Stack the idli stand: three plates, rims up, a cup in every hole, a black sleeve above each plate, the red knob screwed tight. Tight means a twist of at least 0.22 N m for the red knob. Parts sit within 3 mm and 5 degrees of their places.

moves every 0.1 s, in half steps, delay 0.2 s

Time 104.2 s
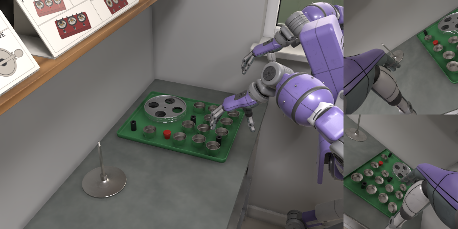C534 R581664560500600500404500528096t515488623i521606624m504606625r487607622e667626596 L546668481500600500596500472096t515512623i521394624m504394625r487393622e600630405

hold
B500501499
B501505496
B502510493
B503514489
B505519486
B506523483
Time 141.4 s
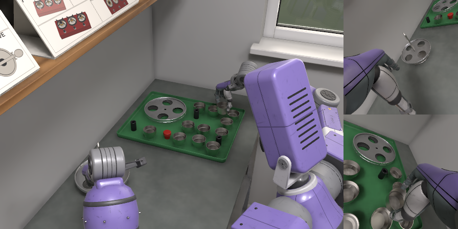C534 R550712576500600501445500584032t515514625i515577625m506545563r490542556e631681529 L453681423500600500551500414066t515509624i515399625m506456574r490460566e476689355

L507500531500506500500 B500500515
L507500531502506501500 B500499517
L506502535500508500500 B500499518
L506500538500508500500 B500500518
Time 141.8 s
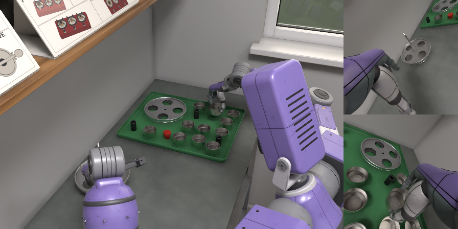C534 R542712574500600501442500581032t515514625i515577625m506545563r490542556e625681530 L453681422500600500551500414066t515509624i515399625m506456574r490460566e477689355

L506500538500508500500 B501500519
R500498500 L506500538500508500500 B501500520
L508500542500508500500 B500499521
L508500545502508501500 B500499522
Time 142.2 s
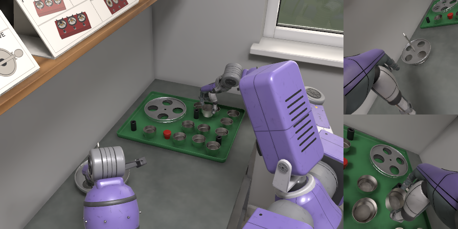C534 R531712571500600501437500577032t515514625i515577625m506545563r490542556e618681532 L453681422500600500550500414066t515509624i515399625m506456574r490460566e477689355

L508500542502508501500 B500500522
L507500543500510500500 B500500523
L505500545500510500500 B500500523
L509500547500510500500 B501499524
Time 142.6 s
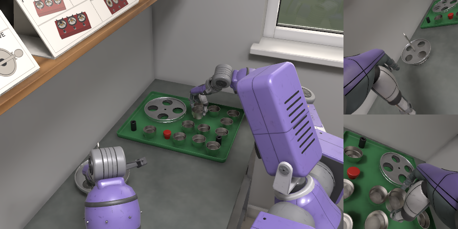C534 R522712567500600501432500574032t515514625i515577625m506545563r490542556e610681533 L453681422500600500551500414066t515509624i515399625m506456574r490460566e479689355

L509500547500510500500 B501499524
L507500549500510500500 B501499525
L509500547500508500500 B500500524
L510500549500510500500 B500500524
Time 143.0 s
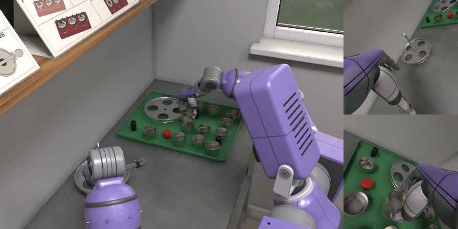C534 R510712561500600501427500569032t515514625i515577625m506545563r490542556e600681534 L453681423500600500550500414066t515509624i515399625m506456574r490460566e480688355

L510500549502510501500 B500500525
L507500549502510501500 B500499525
L507500549500510500500 B500499525
L510500549500510500500 B501499525
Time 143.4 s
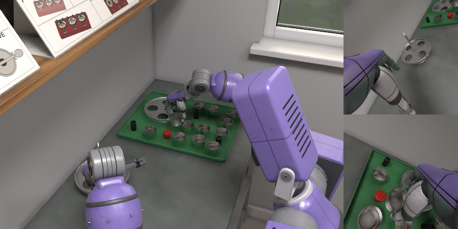C534 R499712554500600501422500563032t515514625i515577625m506545563r490542556e590681534 L453681422500600500550500414066t515509624i515399625m506456574r490460566e482687354

L510500549500510500500 B501500526
L507500549500510500500 B501500526
L507500549500510500500 B500499525
L509500550500510500500 B500499525
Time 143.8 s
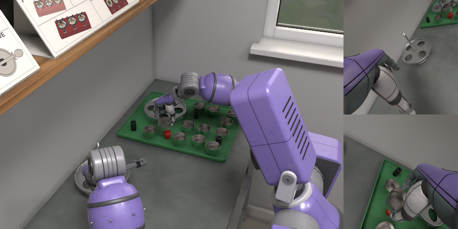C534 R487712547500600501418500557032t515514625i515577625m506545563r490542556e580681533 L453681422500600500550500414066t515509624i515399625m506456574r490460566e485686354

L510500549500510500500 B500499524
L509500547502510501500 B501500524
L507500546502508501500 B501500524
L507500546500510500500 B500500524
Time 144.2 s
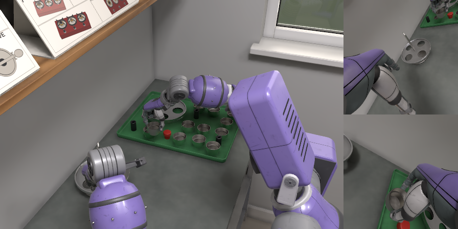C534 R477712539500600501414500551032t515514625i515577625m506545563r490542556e571681532 L453681422500600500550500414066t515509624i515399625m506456574r490460566e487684354

L508500545500510500500 B500499523
L509500543500508500500 B500499522
L508500542500508500500 B500500522
L506500541500508500500e499488524 B500500521
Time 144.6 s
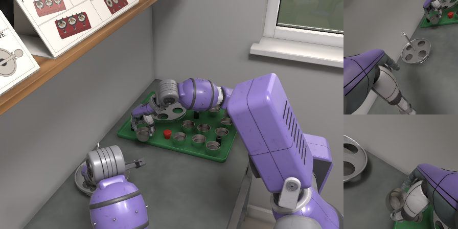C534 R467712529500600501410500544032t515514625i515577625m506545563r490542556e562681530 L453681422500600500551500414066t515509624i515399625m506456574r490460566e490683354

L506500538502508501500 B501500520
L508500539502508501500 B501499519
L506500538500508500500 B500499519
L507500536500506500500 B500499518
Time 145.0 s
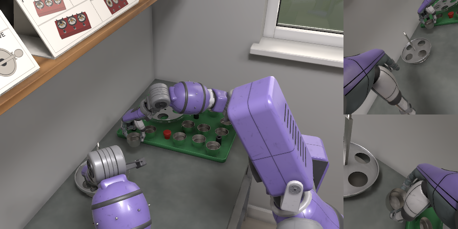C534 R460712521500600501408500539032t515514625i515577625m506545563r490542556e554681528 L453681422500600500551500414066t515509624i515399625m506456574r490460566e492681353

L507500533500506500500 B500500517
L504500531500506500500 B500500516
L505500529500506500500 B500500516
L505500527500506500500 B501500514
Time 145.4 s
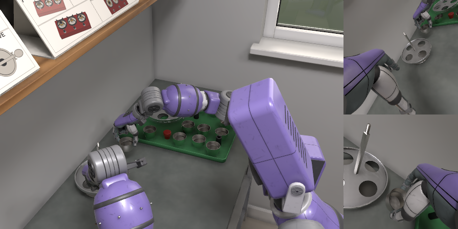C534 R454712514500600501406500534032t515514625i515577625m506545563r490542556e547681525 L453681422500600500551500414066t515509624i515399625m506456574r490460566e495680353

L505500527500506500500 B501500513
L501500524500506500500 B500500512
L504500521 B500499511
L505498519502504501500 B500499510
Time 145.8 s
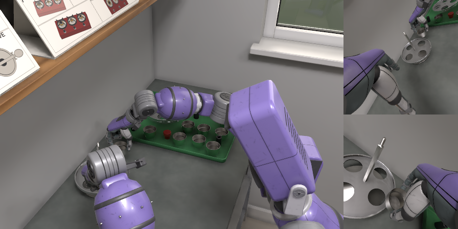C534 R449712507500600501404500529032t515514625i515577625m506545563r490542556e542681523 L452681422500600500550500414066t515509624i515399625m506456574r490460566e497679354

L504500518 B500500509
L502500514500502500500 B500500508
L501500511500502500500 B500500507
L501500511500502500500 B500500506
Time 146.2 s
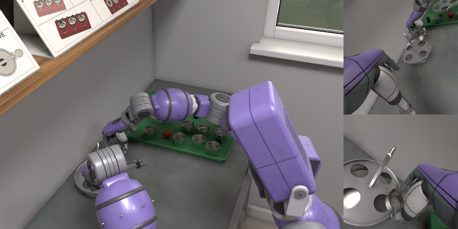C534 R446712504500600501404500527032t515514625i515577625m506545563r490542556e539681522 L453681422499600500551501414066t515509624i515399625m506456574r490460566e498679354

L501500508500502500500 B500500504
L501500506 B500500503
hold
hold
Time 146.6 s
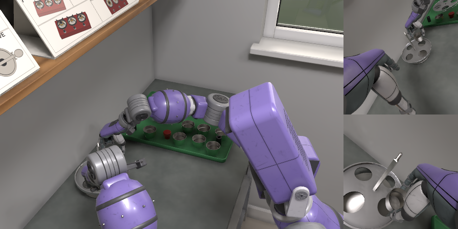C534 R445712502500600501403500525032t515514625i515577625m506545563r490542556e537681521 L453681422500600500551500414066t515509624i515399625m506456574r490460566e499678354

hold
R502518497
R504536495
R502542497
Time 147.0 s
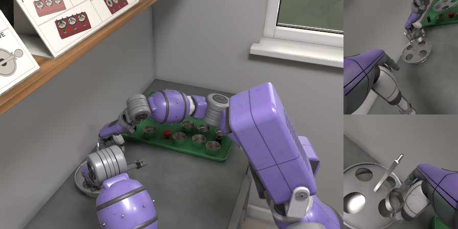C534 R445713501500600501403500525032t515514625i515577625m506545563r490542556e538681521 L453681422500600500551500414066t515509624i515399625m506456574r490460566e499678354

R501538498
R500530500
R499524502
R496514505
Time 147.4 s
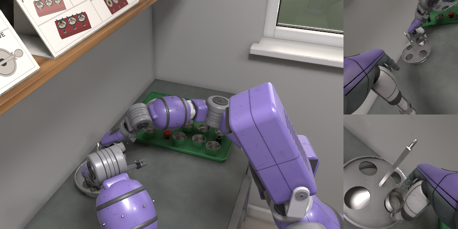C534 R445721500500600501403500525032t515514625i515577625m506545563r490542556e539684522 L453681422500600500551500414066t515509624i515399625m506456574r490460566e499678354

R492506507
R489500507
R491500505
R495500503
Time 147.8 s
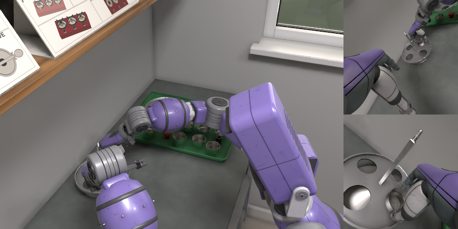C534 R444723502500600501403500525032t515514625i515577625m506545563r490542556e538684521 L453681422500600500551500414066t515509624i515399625m506456574r490460566e499678354

Rt501510499i501491499m500500499r500501500
R501502498t500503500i500497500m500500499
Rt500499500i500501500m500500501r500499500
R503502500t500498500i500501500m500500501r500499500
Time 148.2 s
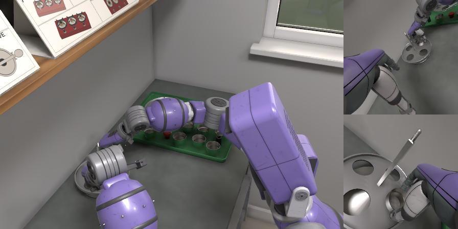C534 R443723502500600501403500525033t515513625i515578625m506545563r490543556e538685521 L453681422500600500551500414066t515509624i515399625m506456574r490460566e499678354

Rt500498500i500502500
Rt500498500i500502500
Rt500497500i500503500
Rt500499500i500503500m500499503r500499503
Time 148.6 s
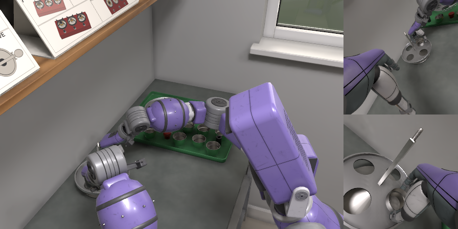C534 R443724502500600501403500525037t515511625i515581625m506545564r490542556e538685521 L453681422500600500551500414066t515509624i515399625m506456574r490460566e499678354

Rm500499506r500499505
R500496500m500499507r500499508
R500478500m500500506r500499506
R503456502t500497500i500503500m500500505r500499505
R516440518500504500500
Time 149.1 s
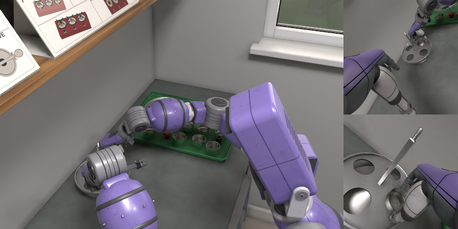C534 R443723502500600501403500525038t515510625i515583625m506543570r490541562e538684521 L453681422500600500551500414066t515509624i515399625m506456574r490460566e499678354

R533436536501510498500t500498500
R553464559502514497500
R568490576502516497500
R574506584502518497500
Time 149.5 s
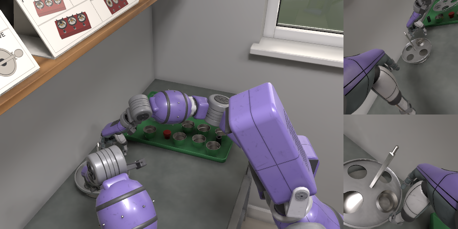C534 R448711507500600501405500530042t515508625i515586625m506544574r490540565e543682524 L453681422500600500551501414066t515509624i515399625m506456574r490460566e499678354

R574508584502520497500
R573506582502520497500
R574506584502520497500
R576508585502520497500
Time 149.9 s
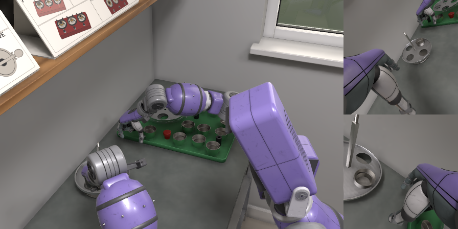C534 R464712525502600503410501543042t515508625i515586625m506544574r490540566e558683529 L453681422500600500551501414066t515509624i515399625m506456574r490460566e499678354

R574508584504518498500
R573506582504518498500
R571506581502520497500e556506503
R571506581502520497500e552510502
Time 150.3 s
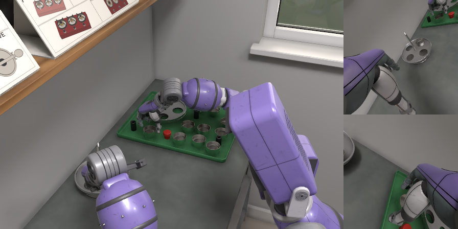C534 R480713544504600505417501555042t515508625i515586625m506544574r490540566e573683531 L453681422500600500551501414066t515509624i515399625m506456574r490460566e499678354

R574506584502520497500
R574506584502518497500
R573508582502518497500
R573506582504520498500
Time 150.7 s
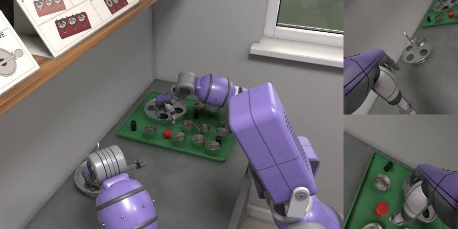C534 R495714562507600505426501567042t515508625i515586625m506544574r490540566e584685531 L453681422500600500551501414066t515509624i515399625m506456574r490460566e499678354

R571506581504520498500
R573506582502518497500e524508496
R571506581502518497500
R569506577504518498500
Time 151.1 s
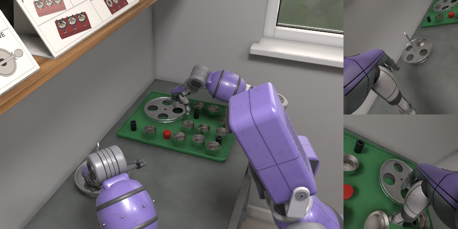C534 R511716580509599506436501577042t515508625i515586625m506544574r490540566e590685530 L453681422500600500551501414066t515509624i515399625m506456574r490460566e499678354

R566506572504518498500
R551504558503514500500
R535504543501510498500
R520502523
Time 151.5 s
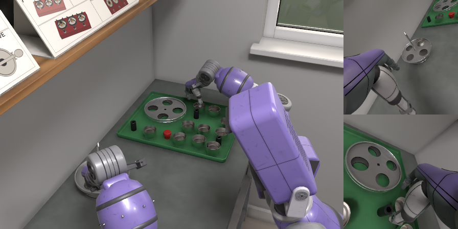C534 R525717596511599506446501584042t515508625i515586625m506544574r490540566e592685529 L453681422500600500551501414066t515509624i515399625m506456574r490460566e499678354

hold
hold
hold
R499516502
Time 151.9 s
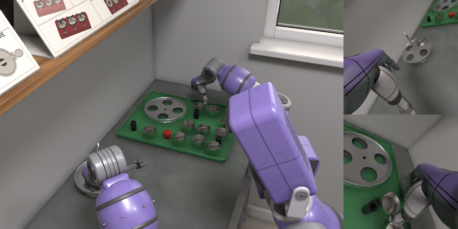C534 R529717600512599506449501586042t515508625i515586625m506544574r490540566e592685529 L453681422500600500551500414066t515509624i515399625m506456574r490460566e499678354

R499532502503500500500
R500538503
R500536503t500502500i500497500
R502532501t500507500i500492500
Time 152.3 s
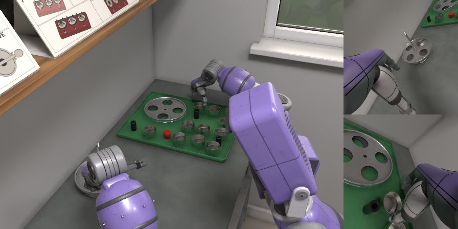C534 R529722601512599508449500586042t515508625i515586625m506544574r490540566e593685529 L453681422500600500551500414066t515509624i515399625m506456574r490460566e499678354

R500526500t500511500i500488500e503510500
R500514500t500510500i500489500
Rt500499500i501499500
Rt500503499i501495499m500500499r500501499
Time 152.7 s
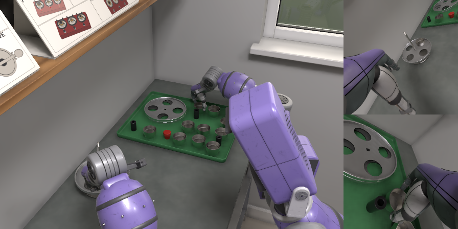C534 R529728601512599508449500586033t515513625i514579626m506544574r490540566e593687529 L453681422500600500551500414066t515509624i515399625m506456574r490460566e499678354

Rt501508499i502491499m500500497r500500497
Rt501511499i501490499
Rt501513499i501488499m500500497r500500497
Rm500500497r500500497
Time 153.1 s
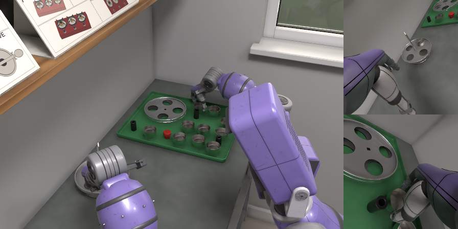C534 R529728601512599508449500586033t515513624i515577625m506544572r490540564e593687529 L453681422500600500551500414066t515509624i515399625m506456574r490460566e499678354

Ri501488498m500500497
R500498500m500500497r500500497
R500480500
R498456499t501513498m500500497r500501497
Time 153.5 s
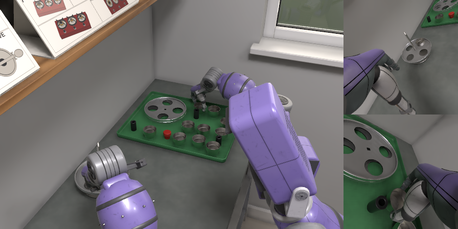C534 R529728601512599508449500586032t515513624i515577625m506544568r490540560e593687529 L453681422500600500551500414066t515509624i515399625m506456574r490460566e499678354

R491430488
R480418477500498500500m500500497
R460434454500494500500r500501499
R443454433500490500500
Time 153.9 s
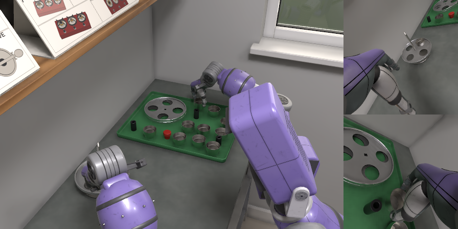C534 R528717599512599508449499586032t515513624i515577625m506544565r490541557e591685529 L453681422500600500551500414066t515509624i515399625m506456574r490460566e499678354

R435466424500490500500m500501499r500501499
R433472420500490500500
R432474419498490499500
R430472417498490499500
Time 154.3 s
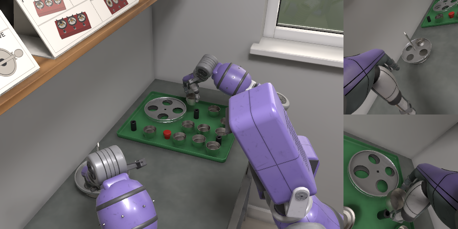C534 R516707585511599509443499582032t515513624i515577625m506544563r490542556e588684530 L453681422500600500551500414066t515509624i515399625m506456574r490460566e499678354

R430472420500490500500
R434474423500490500500
R433472420500490500500
R432472419498490499500
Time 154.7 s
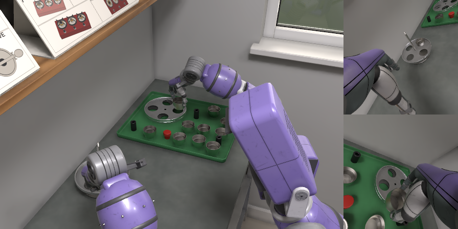C534 R501701567511599510437499578032t515513624i515577625m506545563r490542556e578683531 L453681422500600500551500414066t515509624i515399625m506456574r490460566e499678354

R432472419497490500500
R430472417499490502500
R432472419500490500500e429486490 Le498500499
R433474420500490500500
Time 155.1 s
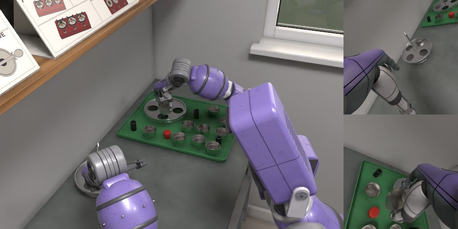C534 R487695550510599510432500573032t515513624i515577625m506545563r490542556e564682530 L453681422500600500551500414066t515509624i515399625m506456574r490460566e499678354

R433472420500490500500
R432474419500490500500
R430472420500490500500t502513499r500501500
R432472421500490500500
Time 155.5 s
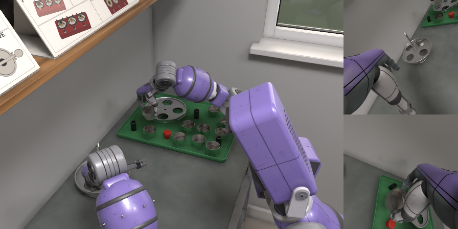C534 R473689532509599511426500568032t515513624i515577625m506545563r490542556e548678526 L453681422500600500551500414066t515509624i515399625m506456574r490460566e499678354

R432472419500488500500e428476459
R433472420500490500500e430472453
R433472420499490502500e435470449
R432474419499490502500e433476443
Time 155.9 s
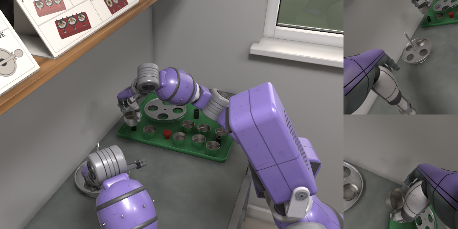C534 R458683515509599512421500562032t516513624i515577625m506545563r490543556e532673516 L453681422500600500551500414066t515509624i515399625m506456574r490460566e499678354

R433478420502490501500e438474439
R432486419502490501500e444476436
R430492417500490500500
R430502417499490502500
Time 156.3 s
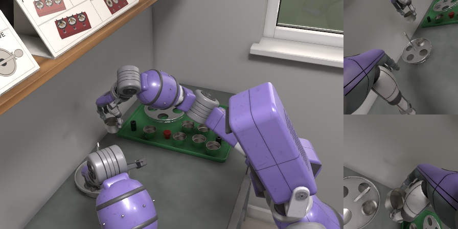C534 R444678497508599512417500556032t516513624i515577625m506545563r490543556e518667503 L453681422500600500551500414066t515509624i515399625m506456574r490460566e499678354

R438528426500490503500
R450558441502492501500
R469586465500496500500
R487600487
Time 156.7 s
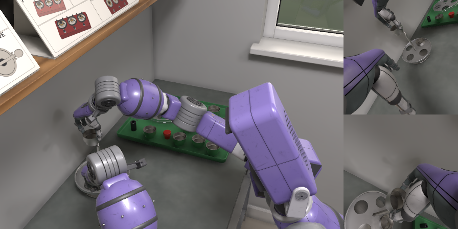C534 R430681480507599513413499550032t516513624i515577625m506545563r490543556e509668490 L453681421500600500551500414066t515509624i515399625m506456574r490460566e499678354

R498606499
R502598501e510550526
R500576500e511534519
R500550500e506518512
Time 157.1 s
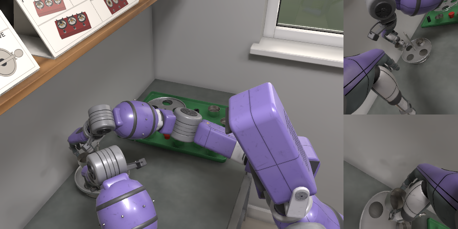C534 R427703477507599513413500549032t516513624i515577625m506545563r490543556e509680494 L453681422500600500551500414066t515509624i515399625m506456574r490460566e499678354

R501526498e503514505
R502508501e499504502
Re502496501
hold
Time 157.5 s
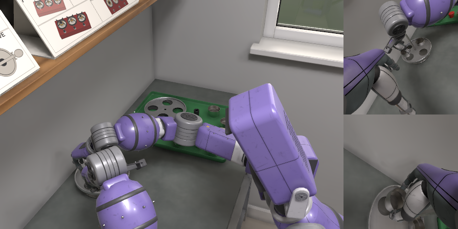C534 R427712477507599513413499549032t516513624i515577625m506545563r490543556e510682495 L453681422500600500551501414066t515509624i515399625m506456574r490460566e499678354

hold
R500520500
R501536498
R501542498
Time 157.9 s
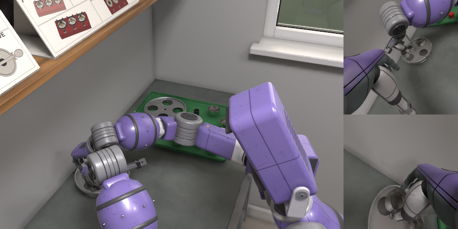C534 R428712477507599513413499549032t516513624i515577625m506545563r490543556e510683496 L453681422500600500551500414066t515509624i515399625m506456574r490460566e499678354

R501536498t500509499i500491499
R500530500t500503500i500497500
R500526500t500499500i500501500
R500516500t500499500
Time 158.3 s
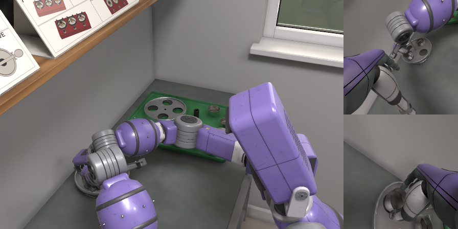C534 R428721477507599513413500549033t516513624i515577625m506545563r490543556e511687496 L453681422500600500551500414066t515509624i515399625m506456574r490460566e499678354

Rt500498500i500502500
Rt500498500i500502500
Rt500497500i500503500
Rt500499500i500503500m500499503r500499502
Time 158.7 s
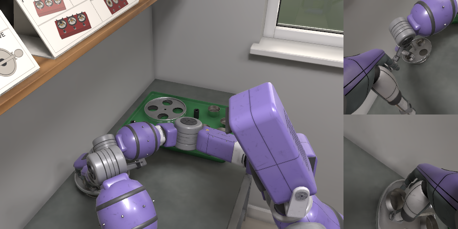C534 R428723477507599513413500549036t516511624i515579625m506545563r490543556e511688497 L453681422500600500551500414066t515509624i515399625m506456574r490460566e499678354

Rm500500506r500498506
R500498500m500498507r500497507
R500480500t499501500i500501500m500500506r500498506
R500456500t499498500i500503500m500500505r500499504
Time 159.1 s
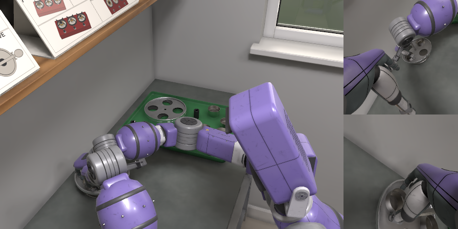C534 R428723477507599513413500549039t516509624i515582625m506544567r490541560e511688497 L453681422500600500551500414066t515509624i515399625m506456574r490460566e499678354

R503428502500498500500i500504500r500500503
R508410509500496500500i500503500m500500502e500452500
R516400522500490500500m500500501
R523402533500486500500
